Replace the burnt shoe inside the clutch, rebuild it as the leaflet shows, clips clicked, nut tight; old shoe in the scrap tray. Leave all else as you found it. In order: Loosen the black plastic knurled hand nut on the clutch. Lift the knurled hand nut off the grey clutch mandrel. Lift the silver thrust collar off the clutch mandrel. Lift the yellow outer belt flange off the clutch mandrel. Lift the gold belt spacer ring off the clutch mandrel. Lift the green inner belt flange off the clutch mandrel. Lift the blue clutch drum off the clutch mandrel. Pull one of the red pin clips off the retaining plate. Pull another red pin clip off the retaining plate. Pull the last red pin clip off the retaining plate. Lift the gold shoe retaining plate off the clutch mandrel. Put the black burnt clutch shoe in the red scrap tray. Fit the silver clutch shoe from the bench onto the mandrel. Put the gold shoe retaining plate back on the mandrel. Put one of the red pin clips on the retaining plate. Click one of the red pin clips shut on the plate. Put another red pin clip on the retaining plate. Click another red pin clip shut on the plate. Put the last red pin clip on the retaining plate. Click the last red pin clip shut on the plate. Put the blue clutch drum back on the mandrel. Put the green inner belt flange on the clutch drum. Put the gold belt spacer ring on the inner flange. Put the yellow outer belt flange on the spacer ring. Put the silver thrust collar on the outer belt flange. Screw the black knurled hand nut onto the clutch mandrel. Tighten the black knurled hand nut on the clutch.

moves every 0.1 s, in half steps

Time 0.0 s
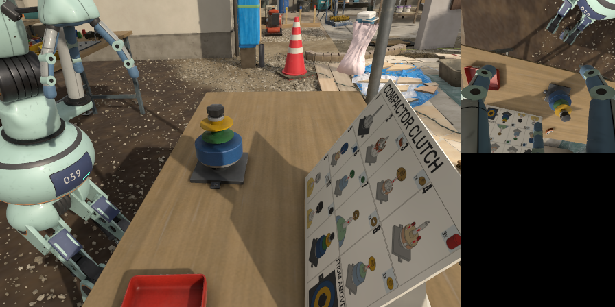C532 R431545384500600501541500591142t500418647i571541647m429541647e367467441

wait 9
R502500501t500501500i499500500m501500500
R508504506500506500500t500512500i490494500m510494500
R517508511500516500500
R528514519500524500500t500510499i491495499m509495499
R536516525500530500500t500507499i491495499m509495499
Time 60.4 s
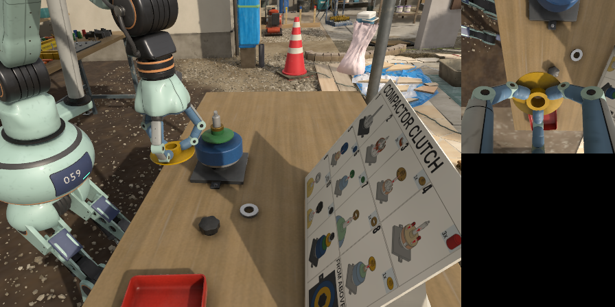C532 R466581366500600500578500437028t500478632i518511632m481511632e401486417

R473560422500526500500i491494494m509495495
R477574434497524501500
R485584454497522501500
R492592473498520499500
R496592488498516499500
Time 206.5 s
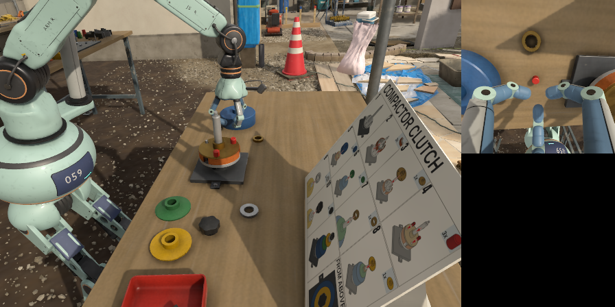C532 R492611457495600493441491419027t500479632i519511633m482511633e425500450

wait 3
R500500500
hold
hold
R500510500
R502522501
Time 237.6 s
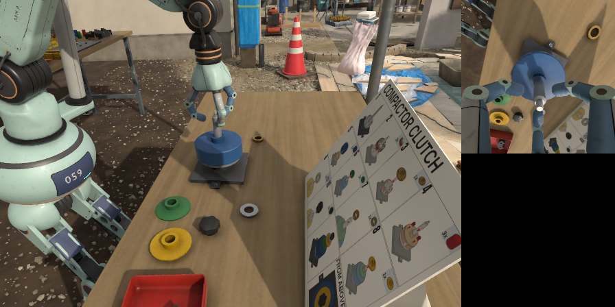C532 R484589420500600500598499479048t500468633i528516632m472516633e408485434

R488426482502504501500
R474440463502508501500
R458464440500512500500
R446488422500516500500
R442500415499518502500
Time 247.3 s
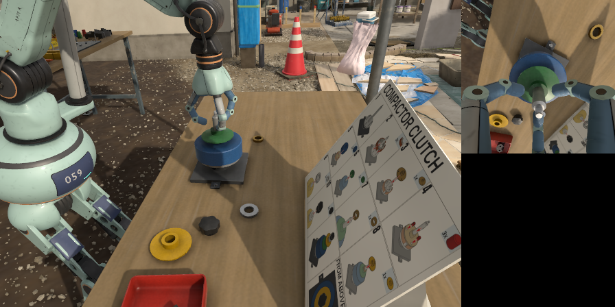C532 R484590420500600500598500479048t500468632i528516632m472516633e408486434

R507422512500498500500
R525434531500494500500
R548464561502490501500
R563488582502488501500
R566498588500488500500
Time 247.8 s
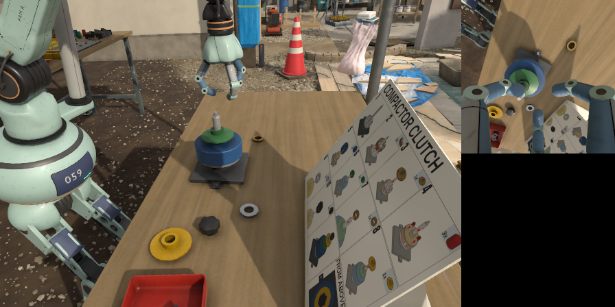C532 R493576432500600500599500485048t500468632i527516632m472516633e410486439

R564508587500486500500
R564520584500486500500
R559542574500486500500
R548568561501488498500
R534588542501488498500
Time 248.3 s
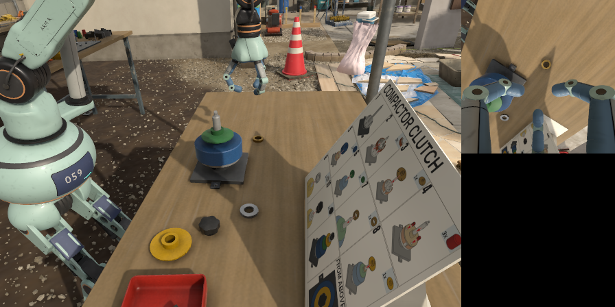C532 R509585453499600500600501498048t500468632i527516632m472516633e425500447

R519596525501490498500
R512596515501492498500
R505580506501494498500
R502562501
R500544500500498500500
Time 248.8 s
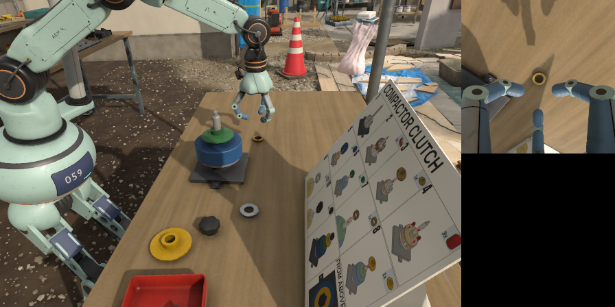C532 R512608457500600500600500504048t500468632i527516632m472516633e432510449

R498526499
hold
R500502500
hold
hold
hold
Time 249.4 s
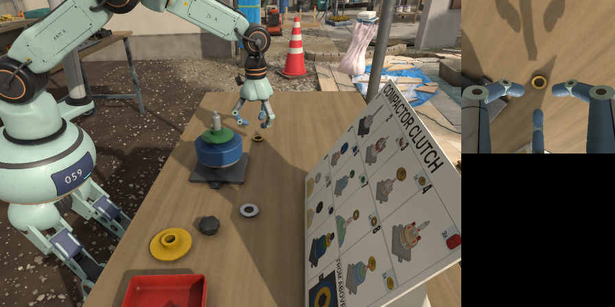C532 R512611457500600500600500505048t500468632i527516632m472516633e433512449

R500510500
R503524499
R504538501
R504546501
R503548499
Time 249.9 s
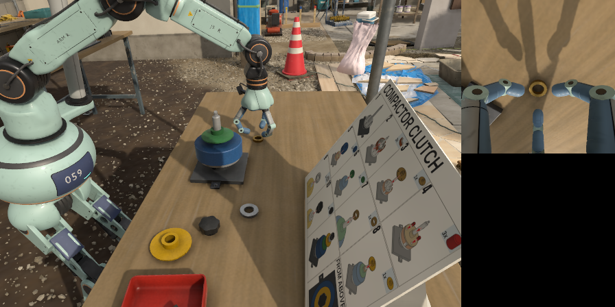C532 R513620457499600500600501505048t500468632i527516632m472516633e436516450

R500542500
R500532500499500497500
R500522500
hold
hold
Rt500505500i495497500m505497500
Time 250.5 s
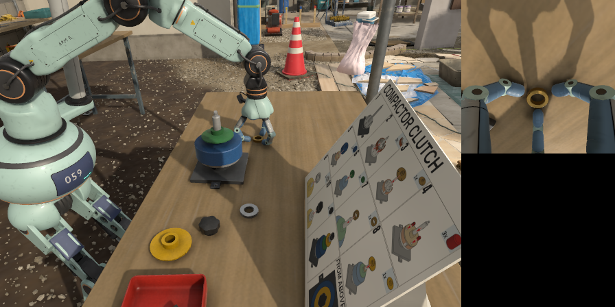C532 R513626457501600500600499505047t500468632i527516632m473516632e437519450

Rt500511500i490494500m510494500
hold
Rt500504500i496498500m504498500
Rt500498500
R500504500t500500499i497498498m503498498
Rt500503499i494497497m506497497
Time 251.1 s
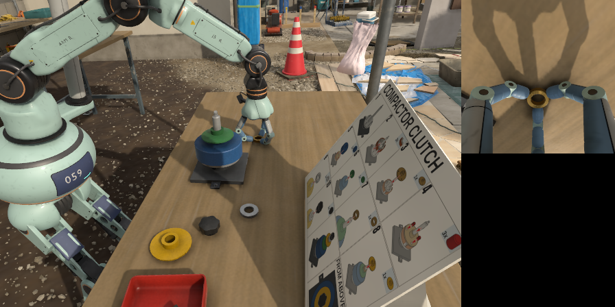C532 R513626457501600500600499505030t500476632i520511632m480511632e437519450

Rt500504498i493497496m507496496
R498500499i494497497
R500488500m506497497
R500472500
R500450500
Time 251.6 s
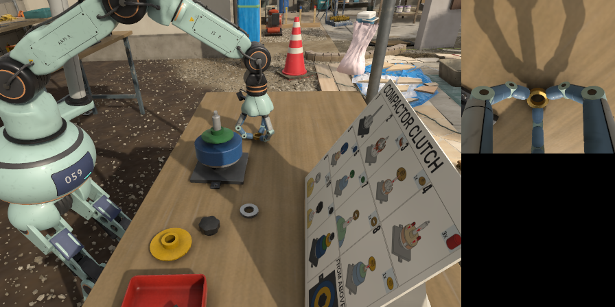C532 R513622457500600500600500505029t500477631i519511632m481510632e437518450

R500432500500502500500
R500414500500504500500
R498402499500506500500
R495394497502508501500
R491394492501508503500
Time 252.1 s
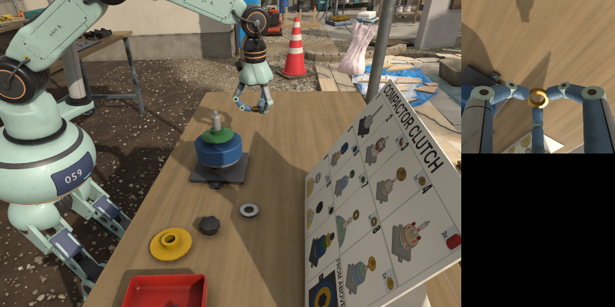C532 R512597456501600500600499500029t500477631i519511632m481510632e430507449

R483398479499508502500
R475406466500510500500
R460424449500512500500
R448444434500512500500
R441470423501512503500
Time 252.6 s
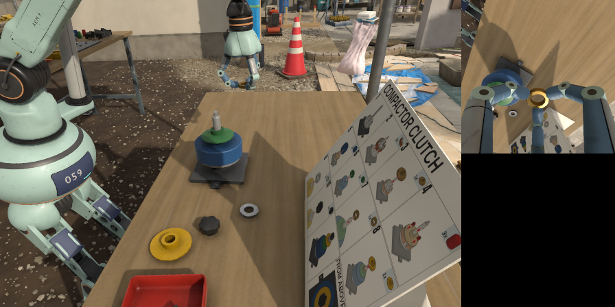C532 R504577445501600500600499491029t500477631i519511632m481510632e419493444

R437488418499512502500
R436498416499512502500
R435502417500510500500
R445516429500508500500
R458532445499508502500
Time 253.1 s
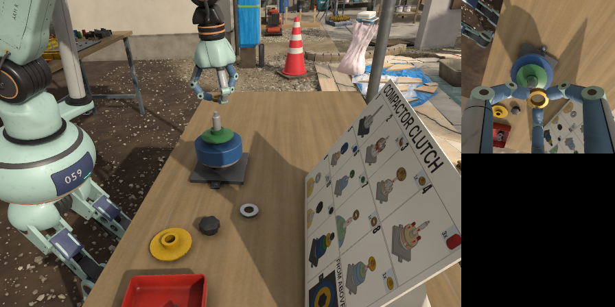C532 R486578422501600500598499480029t500477631i519511632m481510632e406483436

R477542470
R494542491
R501536498
R500526500i495496497
R500514500
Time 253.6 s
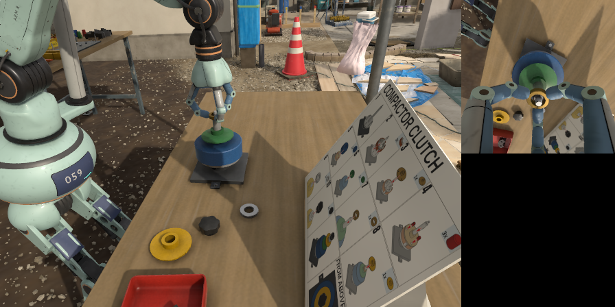C532 R484587420500600500598500479029t500477631i519510631m481511632e407485434

hold
hold
hold
R500508500
R500518500
R500526500
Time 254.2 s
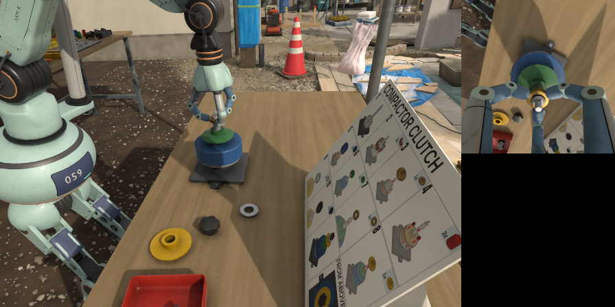C532 R484590420500600500598500479029t500477631i519510631m481511632e408486434

R500528500
R498524499
R498518499
R499510502
hold
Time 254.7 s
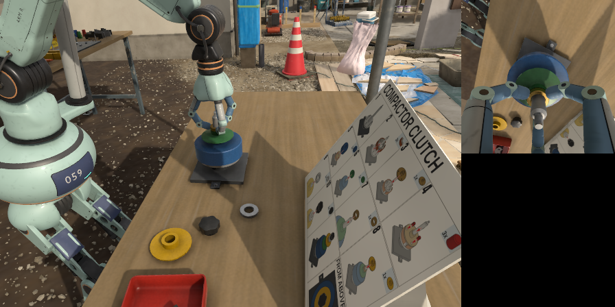C532 R484595420500600500598500479029t500477631i520510631m481511632e410487434

hold
hold
Rt500502499i497498499m503498499
Rt500500501i499500500m501500500
Rt500498500i502501500m498501500
Rt500496500i504502500m496502500
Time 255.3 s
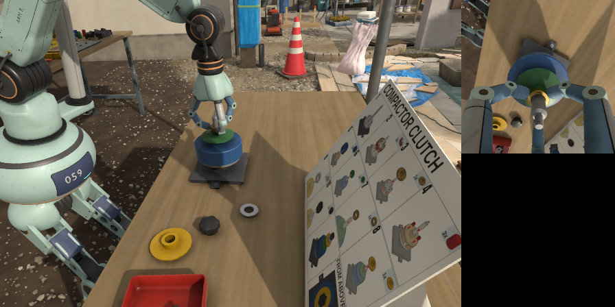C532 R484595420500600500598500479031t500476632i521511632m480512632e410487434

Rt500492501i507504500m493504500
Rt500493500i506504500m493504500
Rt500496500m496503500
Rt500499500
R500494500i500501501
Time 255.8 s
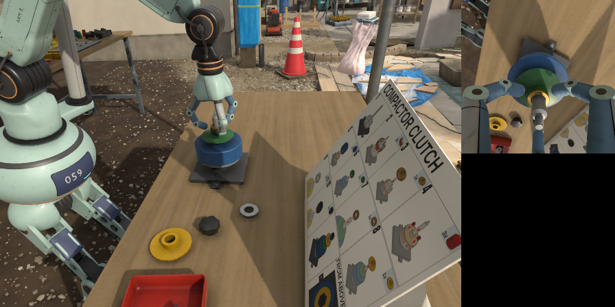C532 R484595420500600500598500479047t500469632i527515632m473516632e410487434

R500480500
R500462500
R498446499
R496436492500502500500
R493430478500506500500
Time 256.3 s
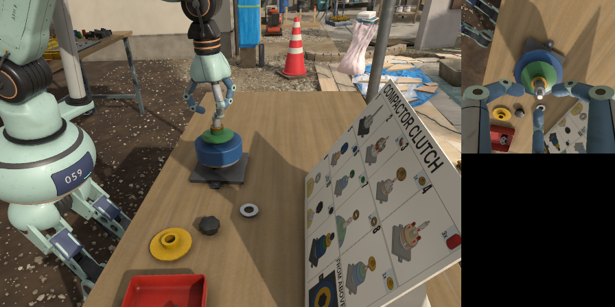C532 R484582419501600500597499478047t500469632i527516633m473516632e406484434

R485446454500512500500
R476472425500518500500
R469492407502524501500
R467498403500526500500
R467500403499526502500
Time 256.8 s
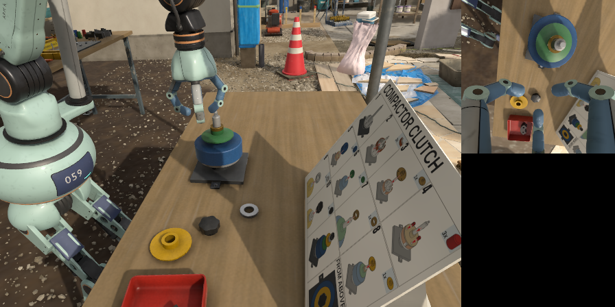C532 R476576397501600500591500459047t500469632i527516633m473516632e401482429

R467502403499526502500
R467508403500526500500
R467512403498528499500
R468518405497528501500
R469528407499528502500
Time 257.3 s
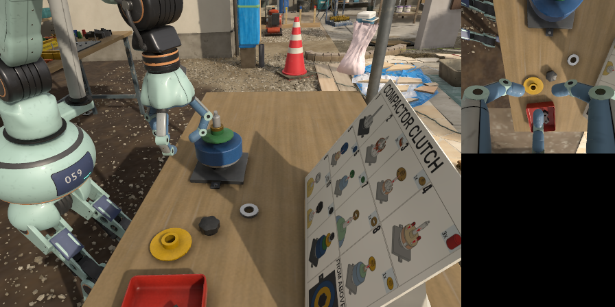C532 R467579371500600500578500437047t500469632i527516633m473516632e401485419

R472542413500528500500
R475554420500528500500
R479566435498526499500
R485580451497524501500
R490580472497518501500
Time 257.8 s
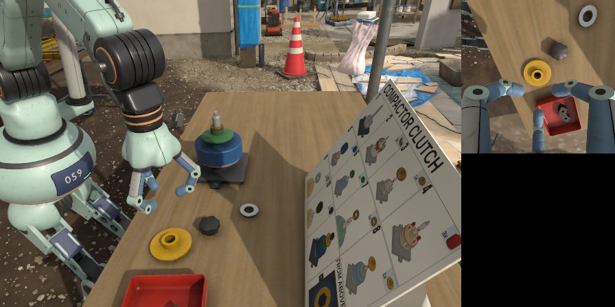C532 R462597353500600500560500420047t500469632i527516633m473516632e405494407

R496570488498512499500
R498556496500510500500
R500540500500506500500
R502522501
hold
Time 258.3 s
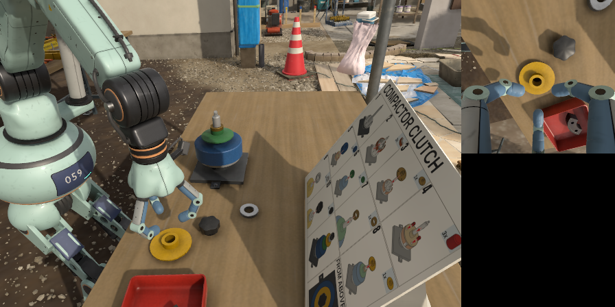C532 R461608352500600500556500417047t500469632i527516633m473516632e408499403

R500500500
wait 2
R500500500500502500500
hold
R500500500500500500500
hold
R500506500
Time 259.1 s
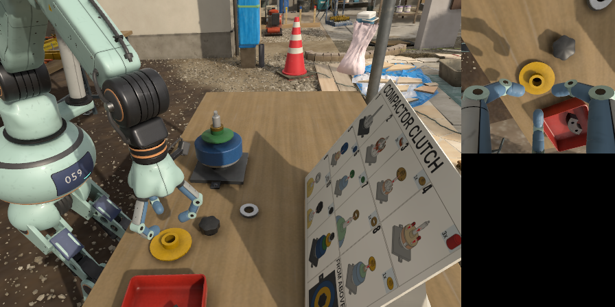C532 R461608352500600500555500417047t500469632i527516633m473516632e408499403

R499518502
R497532501
R497546501
R499550502
R500546500
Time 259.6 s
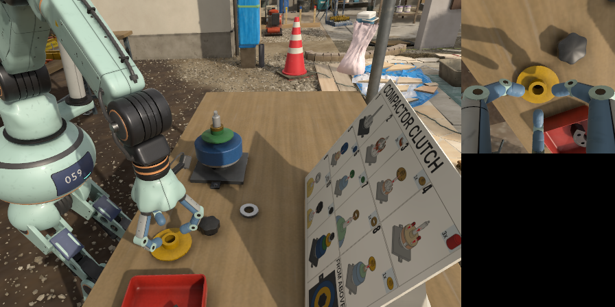C532 R461617352500600500555500417047t500469632i527516633m473516632e410503401

R500538500
R500528500
R500518500
hold
Rm500500501
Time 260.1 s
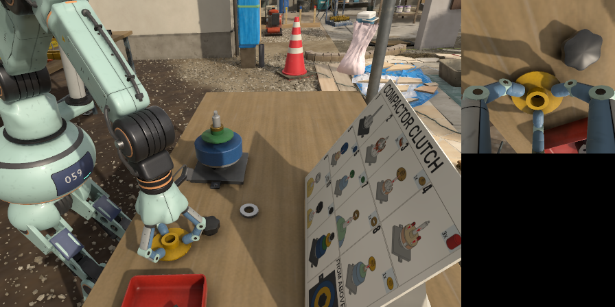C532 R461623352500600500555500417046t500469632i527515632m473516632e412506400

hold
Ri501500501m499500501
Rt500511501i491495501m509494501
hold
Rt500505500i494497500m506497500
Rt500498500m502499500
Rt500501498i497498497m503498497
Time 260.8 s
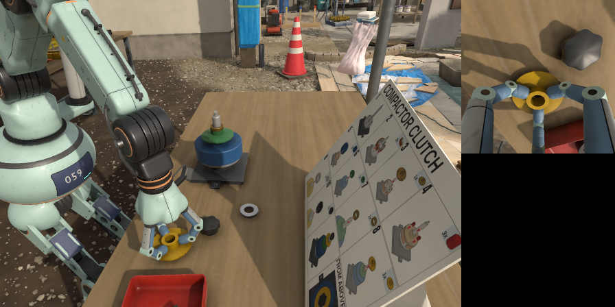C532 R461623352500600500555500417031t500476632i520512633m480512632e412506400

Rt500505498i493496496m507496496
Rt500507496i490494494m509494494
Rt500506497
R500494500
R500482500m508495496
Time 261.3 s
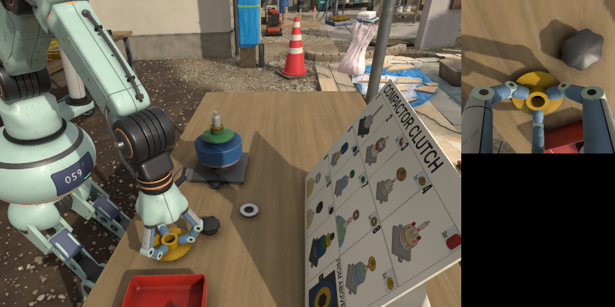C532 R461624352500600500555500417028t500477631i519511631m481510631e412506400

R500462500500498500500
R500442500500496500500
R499424502500492500500
R499408502500488500500
R501398506500486500500
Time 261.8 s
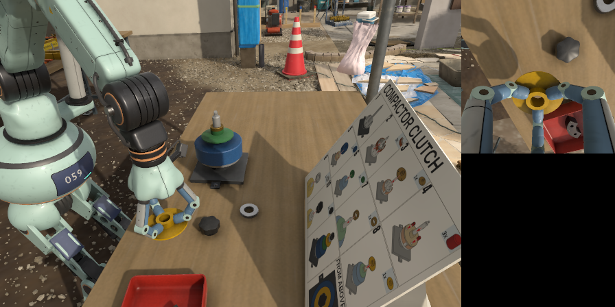C532 R461607353500600500560500420028t500477632i518511631m481510632e407498404

R504396512500484500500
R510402528500482500500t500506497i493494496m508495495
R516412547500480500500
R523424566500476500500
R525440580500476500500
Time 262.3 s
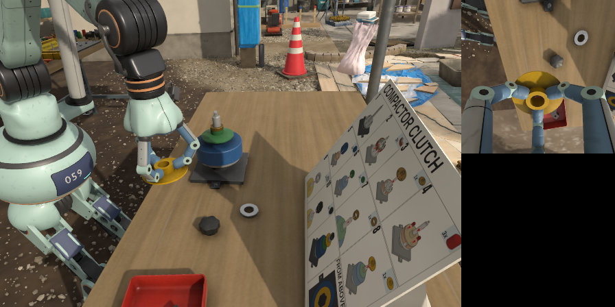C532 R464582362501600500573499432028t500477632i519510632m481510631e401487414

R530454588502476501500
R532468595502476501500
R533478597500476500500
R535486598500478500500
R533492597502480501500
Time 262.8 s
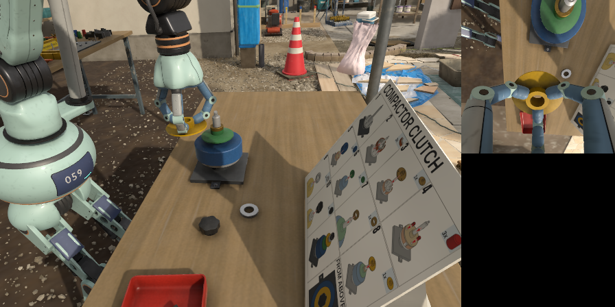C532 R473574388500600499587499450028t500477632i519510632m482510631e400482426

R533496597502480501500
R533498597500478500500
R533498597501480498500
R531508589503482499500
R525524570502484501500
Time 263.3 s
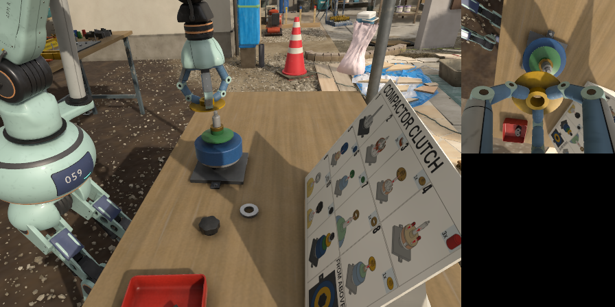C532 R482575414500600500594500467028t500477632i519510632m482510631e402482433

R517534546500490500500
R507540522501496498500
R501536506
R499528497
R499516497
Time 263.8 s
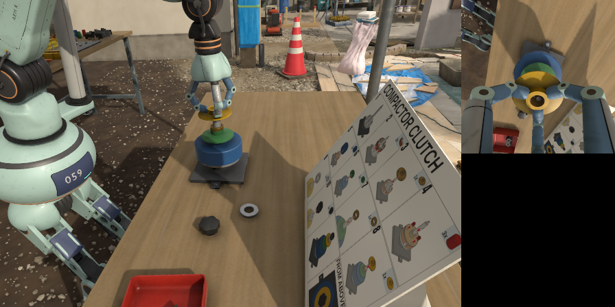C532 R484584420500600500596500472028t500477632i519510631m482510631e406484435

R497508501
hold
hold
R497498501
R497504501
R497516501
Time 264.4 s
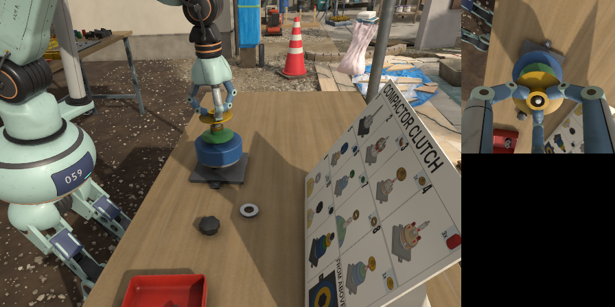C532 R484586420501600500596499472028t500477632i519510632m481511631e407484434

R497522501
R497522501
R497516501
R497508501i493493495m507494496
hold
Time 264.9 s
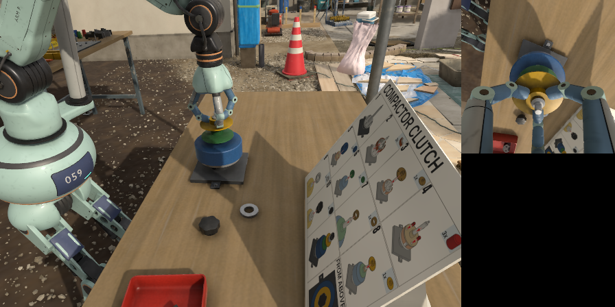C532 R484590420500600500596500472028t500477631i519510632m481511631e409486434

hold
R497502501t500503499i496496498m504497498
Rt500500501i499500500m501500500
Rt500498500i502501500m498501500
Rt500496500i504502500m497502500
Rt500491501i508504500m492504500
Rt500490502i509505501m491505501
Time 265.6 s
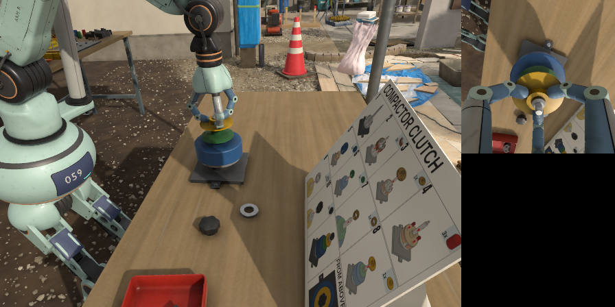C532 R484590420500600500596500472036t500473631i522513632m478513632e409486434

Rt500490502i509505501m491505501
Rt500492503i507504502m493504502
R498496499
R498484499
R500466500i499500500m501500500
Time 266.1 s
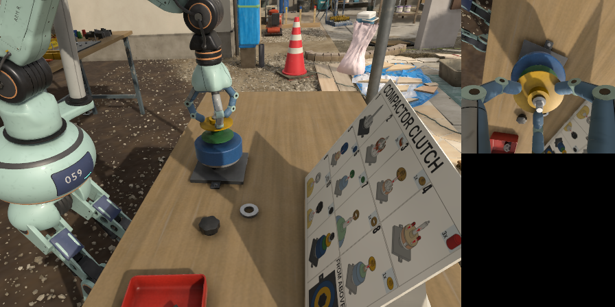C532 R484589420500600500596500472058t500463635i532518634m468518634e408485434

R500446500t500504499i497498499m503499499
R507442483500502500500m503498500
R518452452500504500500t500504499i497499500
R529470425500506500500
R535488410499508502500
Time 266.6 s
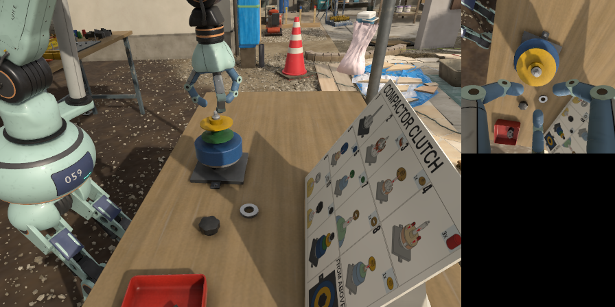C532 R487577413501600500595499470051t500467634i529517633m471516633e407485432

R536500404499508502500m501500500
R537504402500508500500
R537514407500508500500
R532532413498508499500
R529554425498508499500
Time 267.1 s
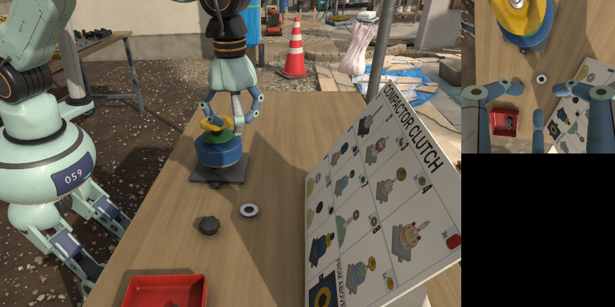C532 R497579385499600500592501462049t500467634i528517633m472516634e419500420

R523574441498506499500
R518586459498506499500
R512592475498506499500
R505586486
R502576494499502497500
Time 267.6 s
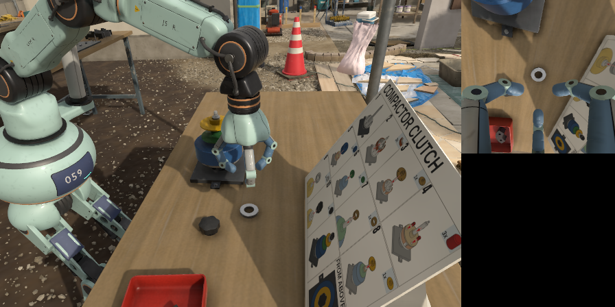C532 R501602375499600500590501457049t500467634i528517633m472516634e427515412

R501556498501502498500
R500540500500502500500
R502522501
hold
hold
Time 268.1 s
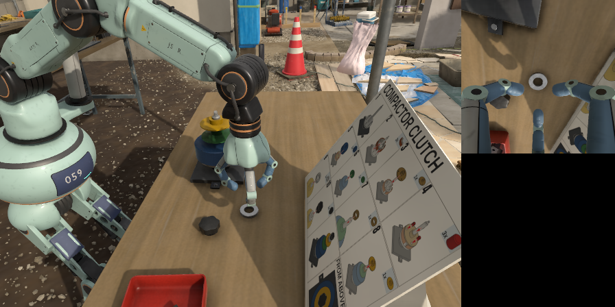C532 R501611375500600500590500456049t500467634i528517633m472516634e428518412

hold
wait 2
R500512500
R500526500
R500540500
R500546500
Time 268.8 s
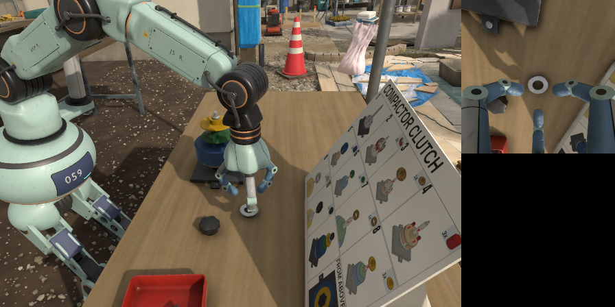C532 R501616375500600500590500456049t500467634i528517633m472516634e429521411

R500546500
R500540500
R500532500
R500522500
R500510500
